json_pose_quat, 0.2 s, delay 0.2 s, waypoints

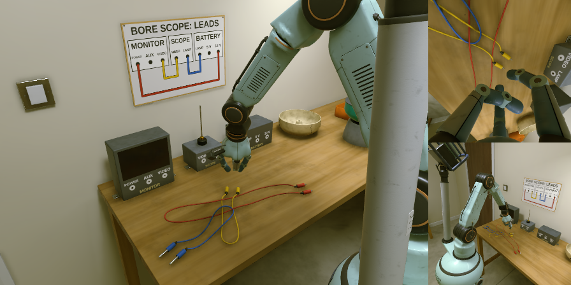R 453 37 112, 22 -13 -97, 81 -53 26, 31, tips 0 29 102, 20 12 147, -17 10 147. Base. Camera -180 545 629, 74 -50 -45, -57 -82 -3
{"arm": {"position": [0.453, 0.037, 0.112], "rotation": [0.113, 0.872, 0.471, 0.067], "gripper": 0.031, "thumb": [0.000, 0.029, 0.102], "index": [0.020, 0.012, 0.147], "middle": [-0.017, 0.010, 0.147]}, "base": [0.000, 0.000, 0.000]}

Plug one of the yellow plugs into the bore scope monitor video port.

{"arm": {"position": [0.479, 0.053, 0.069], "rotation": [0.117, 0.907, 0.401, 0.058], "index": [0.020, 0.011, 0.147], "middle": [-0.017, 0.009, 0.147]}, "base": [-0.001, 0.000, 0.000]}
